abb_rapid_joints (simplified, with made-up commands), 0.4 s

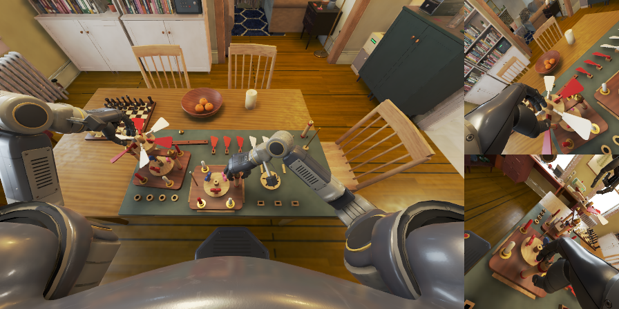R joints 49 38 -86 107 65 -76 -41, 353 -21 139, 0 2 -100, 0 100 2, 28, tips 14 25 125, 24 68 125, 6 68 126, -10 40 63, -21 39 59. L joints 76 53 -48 117 61 -102 3, 412 340 317, 0 0 -100, -99 17 0, 23, tips 15 -27 125, 24 -66 125, 6 -66 125, -10 -40 66, -21 -39 59. Torso joints 616. Base. Head 0 58. Camera 102 1 712, 53 0 -85, 0 -100 0
T_ROB_R: MoveAbsJ [49.0,37.9,-85.9,106.6,64.5,-76.2,-41.5], v10, fine, tool0;
T_ROB_R: g_MoveTo 28.3;
T_ROB_R: Set_thumb [14.3,24.9,124.8];
T_ROB_R: Set_index [23.8,68.0,125.4];
T_ROB_R: Set_middle [6.0,68.4,125.8];
T_ROB_R: Set_ring [-9.6,40.3,62.8];
T_ROB_R: Set_little [-21.1,39.2,58.7];
T_ROB_L: MoveAbsJ [76.1,52.8,-47.8,117.3,60.8,-102.1,3.0], v10, fine, tool0;
T_ROB_L: g_MoveTo 23.2;
T_ROB_L: Set_thumb [14.8,-27.5,124.6];
T_ROB_L: Set_index [23.8,-65.7,125.1];
T_ROB_L: Set_middle [6.0,-65.5,125.0];
T_ROB_L: Set_ring [-9.5,-40.5,65.9];
T_ROB_L: Set_little [-20.9,-39.1,59.4];
Set_torso [615.6];
Set_base [0.0,0.0,0.0];
Set_head [0.0,58.0];

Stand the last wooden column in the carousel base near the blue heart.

T_ROB_R: MoveAbsJ [47.8,39.1,-84.1,107.7,65.4,-77.4,-39.8], v40, fine, tool0;
T_ROB_R: g_MoveTo 28.8;
T_ROB_R: Set_thumb [14.5,24.8,124.8];
T_ROB_R: Set_middle [5.9,69.3,125.7];
T_ROB_R: Set_ring [-9.6,40.3,64.7];
T_ROB_R: Set_little [-21.0,39.7,58.4];
T_ROB_L: g_MoveTo 23.5;
T_ROB_L: Set_thumb [14.9,-27.3,124.5];
T_ROB_L: Set_middle [6.0,-65.4,125.0];
T_ROB_L: Set_ring [-9.6,-40.5,65.6];
T_ROB_L: Set_little [-20.7,-39.1,59.5];
